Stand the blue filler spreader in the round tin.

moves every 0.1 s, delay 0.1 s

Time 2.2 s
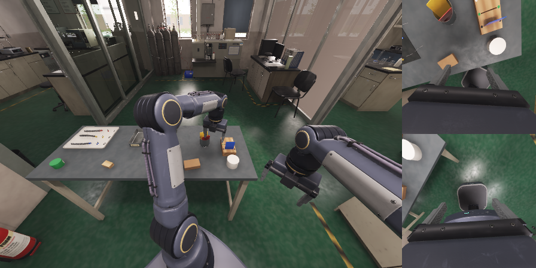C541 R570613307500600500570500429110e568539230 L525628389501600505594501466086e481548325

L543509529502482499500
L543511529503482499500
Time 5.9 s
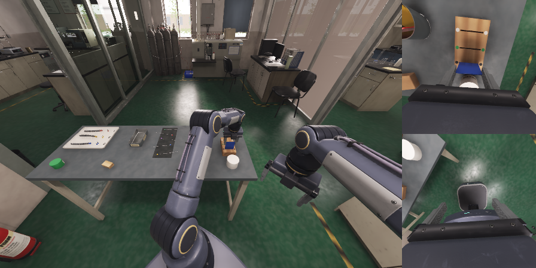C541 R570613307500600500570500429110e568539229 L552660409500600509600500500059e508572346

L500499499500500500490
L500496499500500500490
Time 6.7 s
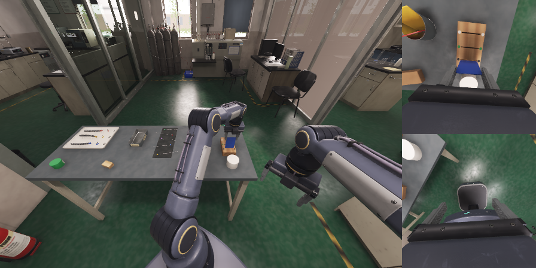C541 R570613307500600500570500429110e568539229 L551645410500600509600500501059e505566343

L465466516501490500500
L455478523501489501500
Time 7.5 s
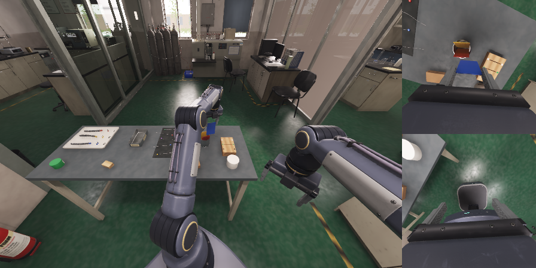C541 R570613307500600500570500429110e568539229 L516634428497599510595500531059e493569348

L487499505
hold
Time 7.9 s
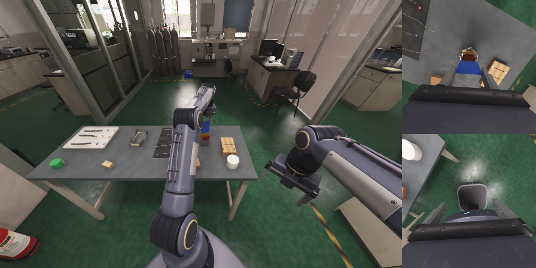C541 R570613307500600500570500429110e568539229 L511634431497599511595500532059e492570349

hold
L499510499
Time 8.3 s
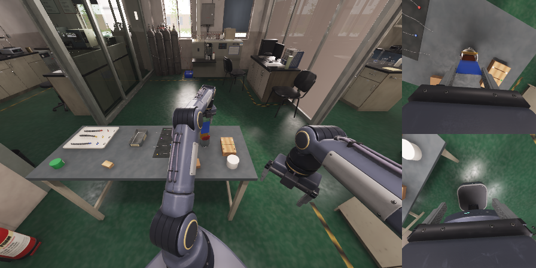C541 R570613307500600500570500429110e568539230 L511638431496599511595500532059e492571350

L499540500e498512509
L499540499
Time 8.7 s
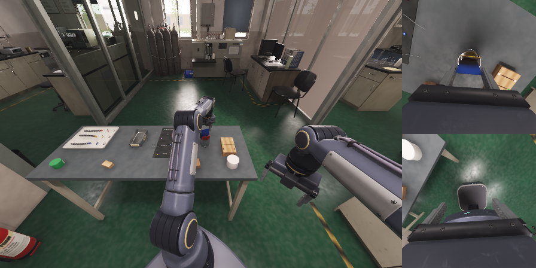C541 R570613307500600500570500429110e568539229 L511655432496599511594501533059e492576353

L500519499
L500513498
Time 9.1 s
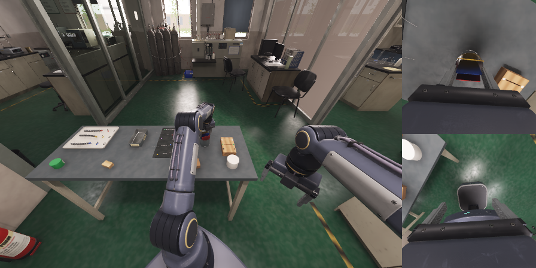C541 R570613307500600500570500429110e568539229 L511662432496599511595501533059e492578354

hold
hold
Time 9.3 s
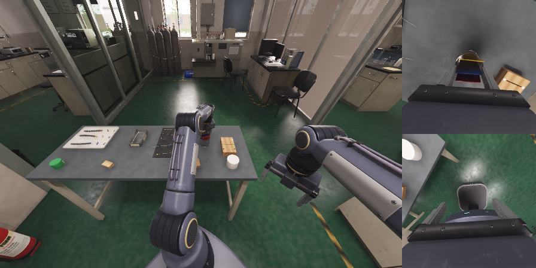C541 R570613307500600500570500429110e568539229 L511662432496599511595500533059e492578354

L500499498500500500521
hold
hold
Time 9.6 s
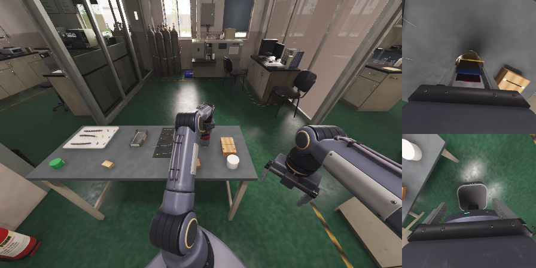C541 R570613307500600500570500429110e568539229 L511662432496599511595500533064e492578354

L500499499
hold
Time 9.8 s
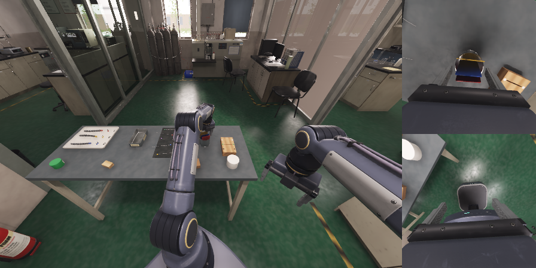C541 R570613307500600500570500429110e568539229 L511662432496599511595500533080e492578354

hold
L500492498
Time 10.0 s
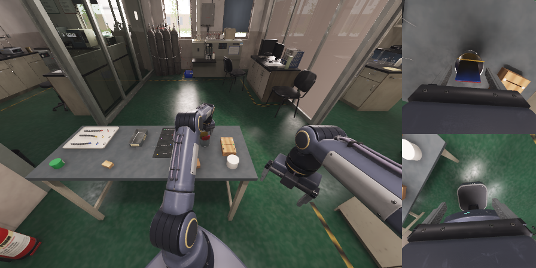C541 R570613307500600500570500429110e568539229 L511662432496599511595501533080e492578354

L500482498
L500468495
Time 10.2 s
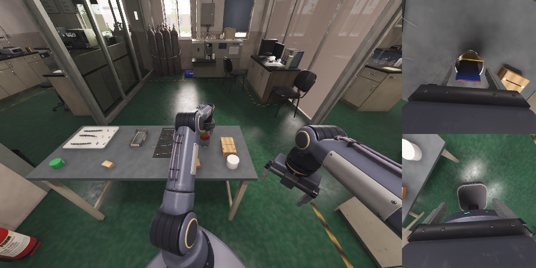C541 R570613307500600500570500429110e568539229 L511659431496599511595501533080e492577353

L499457489
L498454480
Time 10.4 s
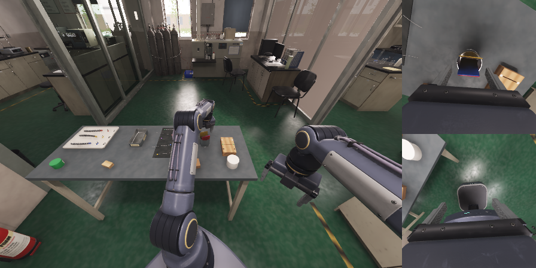C541 R570613306500600500570500429110e568539229 L511651430496599511595500533080e491572350

L495456471
L495464469
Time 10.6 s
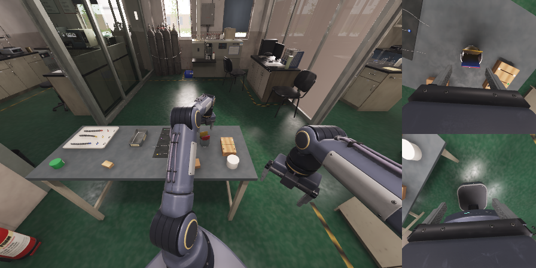C541 R570613306500600500570500429110e568539229 L510642424496599511595500533080e489565345

L495475475
L497486484
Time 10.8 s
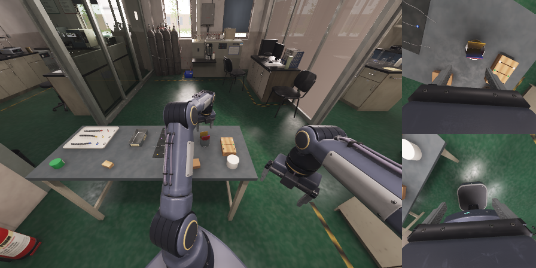C541 R570613307500600500570500429110e568539230 L509636419496599511595500533080e487560340

L498493492
hold
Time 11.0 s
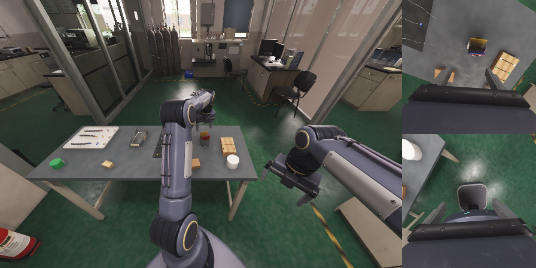C541 R570613307500600500570500429110e568539230 L508635418496599511595500533080e486558339

hold
L501499499
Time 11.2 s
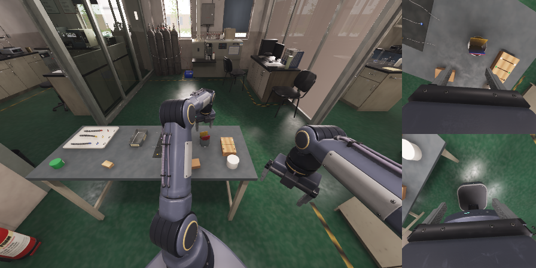C541 R570613307500600500570500429110e568539230 L508635418496599511595500533080e486558339

hold
hold
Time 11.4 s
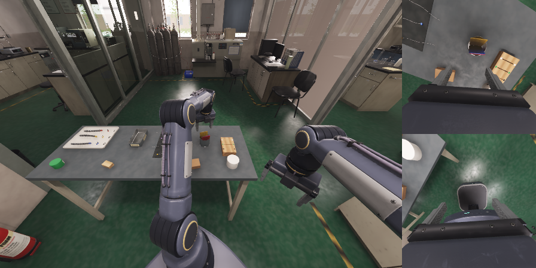C541 R570613307500600500570500429110e568539230 L509635418496599511595501533080e486558339

hold
hold
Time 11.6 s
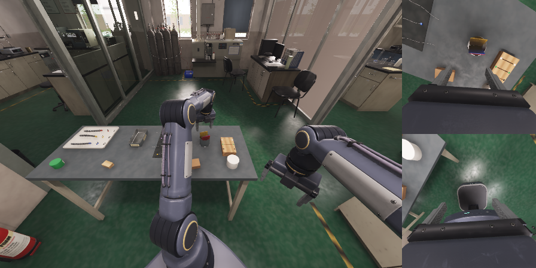C541 R570613307500600500570500429110e568539230 L509635418496599511595501533080e486559339

hold
hold
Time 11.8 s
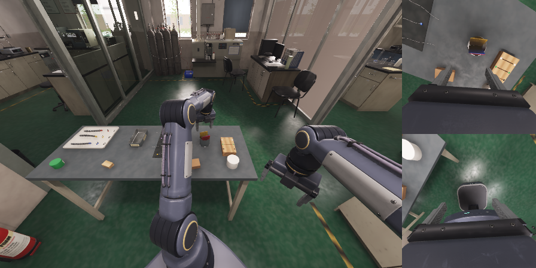C541 R570613307500600500570500429110e568539230 L509635418496599511595501533080e486559339

done
